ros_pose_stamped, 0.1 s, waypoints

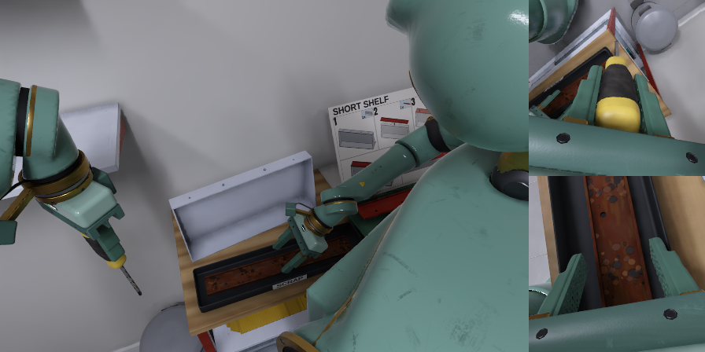R 377 -51 889, 28 62 -73, 92 -40 2, 62. L 396 265 1212, 0 0 -100, 95 32 0, 29. Base. Camera 25 242 1568, 61 -45 -66, -64 -77 -7
right_pose: {position: {x: 0.3775, y: -0.0512, z: 0.8886}, orientation: {x: -0.776, y: -0.514, z: -0.310, w: 0.192}}
right_gripper: {position: 0.0618}
left_pose: {position: {x: 0.3959, y: 0.2650, z: 1.2123}, orientation: {x: 0.581, y: 0.814, z: 0.000, w: 0.000}}
left_gripper: {position: 0.0289}
base: {forward: 0.0000, left: 0.0000, turn_left: 0.000}

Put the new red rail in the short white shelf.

right_pose: {position: {x: 0.3680, y: -0.0716, z: 0.9257}, orientation: {x: -0.776, y: -0.514, z: -0.308, w: 0.195}}
left_pose: {position: {x: 0.3957, y: 0.2653, z: 1.2128}, orientation: {x: 0.581, y: 0.814, z: -0.001, w: 0.000}}
left_gripper: {position: 0.0001}
